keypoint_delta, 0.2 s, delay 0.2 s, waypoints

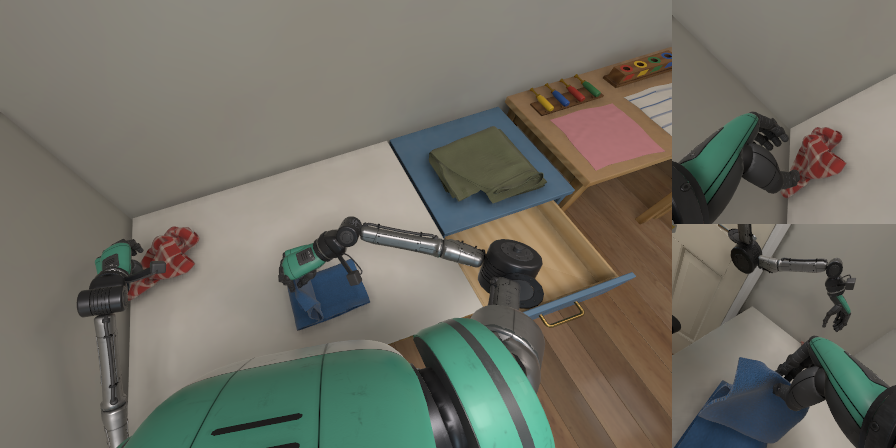R -176 765 282, -32 94 -11, -89 -34 -31, 5, tips 15 31 124, 22 52 126, 2 52 128, -13 49 122, -28 49 109. L -553 690 330, -17 94 29, 47 34 -82, 47, tips 15 -16 125, 21 -77 125, 4 -78 125, -13 -78 122, -28 -80 109. Base. Camera 1714, -8 86 51, 100 9 0

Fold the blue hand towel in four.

R490480490495498498505501501t506541479i496474487m503484491r501498499l500500500 L500500500498498503502501496t500501500i500500500m500500500r499501501l500500500 B500500500
